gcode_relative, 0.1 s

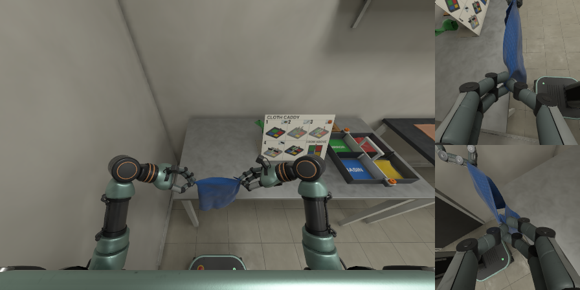R 398 -103 1079, 19 66 -72, 89 -43 -16, 0, tips 0 -7 145, 12 6 147, -12 -5 144. L 396 106 1077, 19 -67 -72, -98 -7 -20, 0, tips 0 6 145, 12 -5 147, -12 -4 147. Base. Head 0 49. Camera 130 0 1595, 66 0 -75, 0 -100 0

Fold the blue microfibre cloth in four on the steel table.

T1 G91 G1 X17.0 Y-0.1 Z1.8 A-0.9 B1.0 C-1.5 S0.0
T2 G91 G1 X17.2 Y0.2 Z1.3 A1.0 B0.4 C0.6 S0.0
